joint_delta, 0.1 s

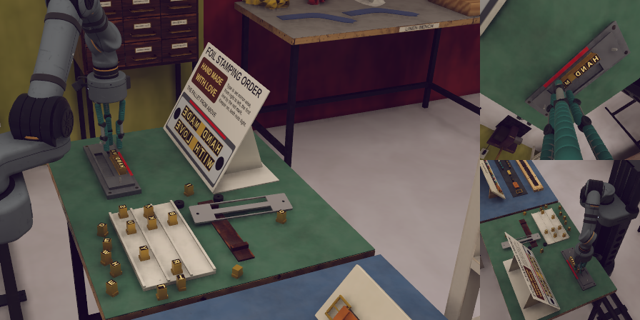R joints -18 -40 37 101 -13 49 44, 419 368 52, 0 -1 -100, 0 -100 1, 26. Torso joints 742. Base. Camera 80 -1230 853, 37 81 -47, 91 -40 2

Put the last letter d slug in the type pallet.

R520483467555507475533500 B500500500
